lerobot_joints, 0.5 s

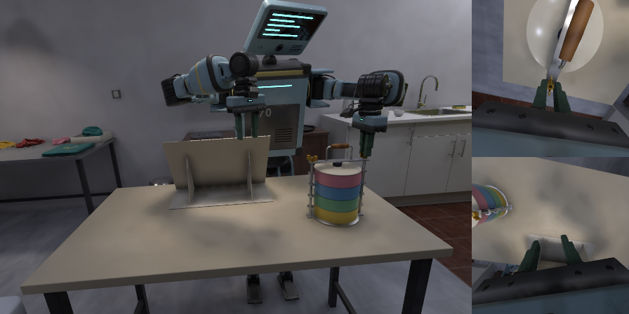R joints 105 31 -79 88 -87 103 35, 503 -164 1130, -1 1 -100, 39 -92 -1, 42. L joints 95 39 -77 90 85 -98 -38, 515 220 1051, 0 -1 -100, -100 -3 0, 14. Torso joints 501. Base. Camera 1266 -240 1287, -96 4 -29, 6 100 -5
{"right_j1.pos": 105.4, "right_j2.pos": 31.4, "right_j3.pos": -79.2, "right_j4.pos": 88.0, "right_j5.pos": -86.6, "right_j6.pos": 102.8, "right_j7.pos": 34.7, "right_grip.pos": 38, "left_j1.pos": 94.7, "left_j2.pos": 38.5, "left_j3.pos": -76.8, "left_j4.pos": 89.6, "left_j5.pos": 84.6, "left_j6.pos": -98.2, "left_j7.pos": -38.3, "left_grip.pos": 12, "t1.pos": 500.6, "forward.pos": 0.0, "left.pos": 0.0, "turn_left.pos": 0.0}

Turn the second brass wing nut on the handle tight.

{"right_j1.pos": 105.3, "right_j2.pos": 31.3, "right_j3.pos": -79.2, "right_j4.pos": 87.8, "right_j5.pos": -86.7, "right_j6.pos": 102.8, "right_j7.pos": 34.6, "right_grip.pos": 38, "left_j1.pos": 95.1, "left_j2.pos": 38.9, "left_j3.pos": -78.0, "left_j4.pos": 89.9, "left_j5.pos": 84.7, "left_j6.pos": -97.1, "left_j7.pos": -84.3, "left_grip.pos": 0, "t1.pos": 501.2, "forward.pos": 0.0, "left.pos": -0.1, "turn_left.pos": 0.0}
